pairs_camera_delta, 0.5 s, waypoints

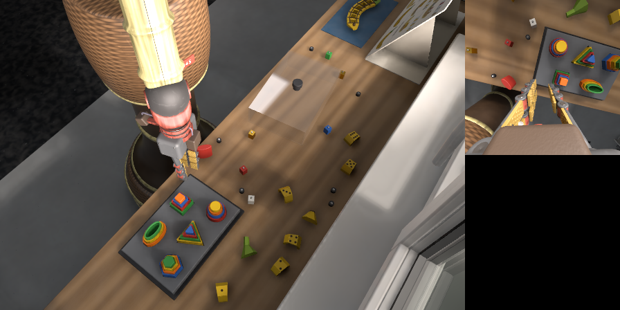R -114 33 928, 2 52 85, -35 80 -48, 27. Base. Camera 1684, -2 -52 -85

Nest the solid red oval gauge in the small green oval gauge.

position x=+32 y=-79 z=+60 rotation rx=-0.4 ry=-16.1 rz=-26.6 grip=-1
